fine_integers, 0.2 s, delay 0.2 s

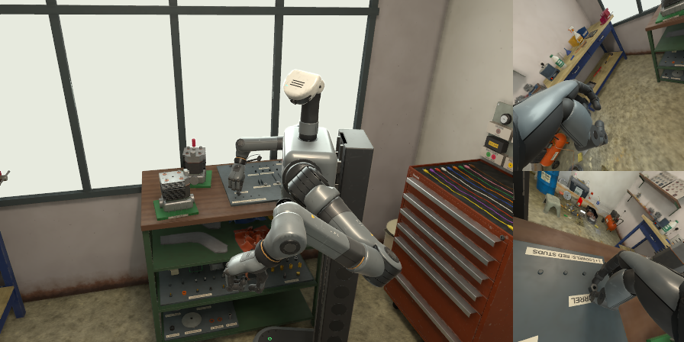R 335 -465 29, 0 -1 -100, 32 95 -1, 4, tips 17 33 124, 25 63 126, 6 43 75, -13 40 67. L 220 512 283, 0 0 -100, -98 19 0, 10, tips 18 -28 107, 26 -65 109, 6 -44 75, -13 -40 67. Camera 156 1247 957, 5 -90 -43, -100 -6 2
33460,-46482,2898,-5024,-30989,121,379,1721,3284,12382,2491,6279,12555,560,4348,7526,-1310,4028,6697,21954,51241,28331,19922,-24261,51,1013,1757,-2779,10743,2560,-6502,10905,560,-4382,7462,-1310,-4025,6670

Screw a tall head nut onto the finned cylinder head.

33477,-46801,2695,-5053,-30997,248,32,1738,3941,12216,2384,5373,12318,560,4347,7326,-1310,4028,6497,22034,51052,28426,19938,-24256,18,1030,1760,-2757,10754,2537,-6513,10867,560,-4387,7419,-1312,-4025,6681
